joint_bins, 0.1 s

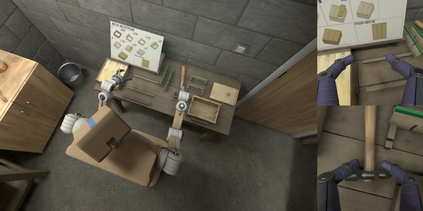R joints 31 -6 -4 73 0 -76 84, 566 -199 44, 45 10 -89, 21 -98 0, 40, tips 0 -28 146, 0 28 146. L joints 12 -8 2 121 -10 -77 89, 518 225 202, 81 -11 -57, -14 -99 0, 59, tips 0 38 146, 0 -38 146. Torso joints 563. Base. Camera -4 -227 1385, 29 12 -95, 35 -94 -1

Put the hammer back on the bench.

130 128 128 121 128 133 128 80 128 128 128 128 128 128 128 128 128 128 128 128 128 121 128 128 128 128 128 128 128 128 128 128
